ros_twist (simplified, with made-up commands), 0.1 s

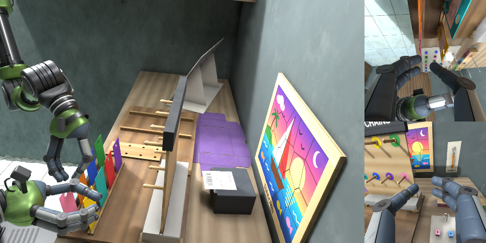R 481 -459 201, 100 -3 -9, -3 -100 0, 22, tips 0 -20 145, 12 19 147, -12 19 146. L 408 -325 159, -1 -52 -85, 96 -25 14, 14, tips 0 16 145, 12 -15 147, -12 -15 147. Base. Camera 565 -845 614, 16 85 -50, 99 -13 9

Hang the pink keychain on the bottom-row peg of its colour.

right_twist: {linear: {x: 0.000, y: 0.000, z: 0.000}, angular: {x: 0.00, y: 0.00, z: 0.00}}
right_gripper: {position: 0.022}
right_thumb: {thumb_x: 0.000, thumb_y: 0.000, thumb_z: 0.000}
right_index: {index_x: 0.000, index_y: 0.000, index_z: 0.000}
right_middle: {middle_x: 0.000, middle_y: 0.000, middle_z: 0.000}
left_twist: {linear: {x: -0.001, y: 0.003, z: -0.003}, angular: {x: 0.00, y: 0.00, z: 0.00}}
left_gripper: {position: 0.015}
left_thumb: {thumb_x: 0.000, thumb_y: 0.000, thumb_z: 0.000}
left_index: {index_x: 0.000, index_y: 0.000, index_z: 0.000}
left_middle: {middle_x: 0.000, middle_y: 0.000, middle_z: 0.000}
cmd_vel: {linear: {x: 0.000, y: 0.000}, angular: {z: 0.00}}
